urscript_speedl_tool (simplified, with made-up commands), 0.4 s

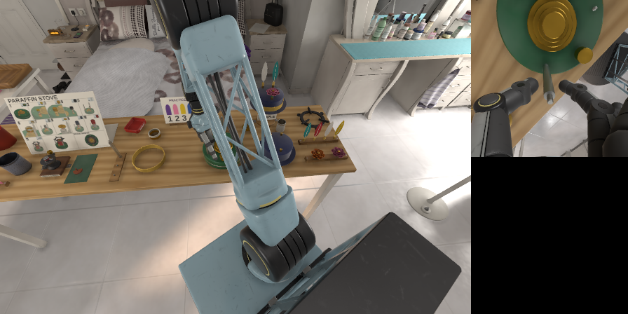R -141 714 647, 5 100 -6, 63 -8 -77, 33, tips 0 -30 176, 30 121 159, 0 26 178, -30 118 163. Base. Camera 870, 0 79 61, 100 0 0

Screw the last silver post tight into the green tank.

speedl(in_tool([-0.014, 0.001, -0.174, -0.01, 0.00, -0.15]), a=5)
rq_move(187)
set_thumb([0.000, 0.000, 0.000])
set_index([0.000, 0.000, 0.000])
set_middle([0.000, 0.004, -0.001])
set_ring([0.000, 0.002, -0.002])
set_base([0.000, 0.000, 0.000])
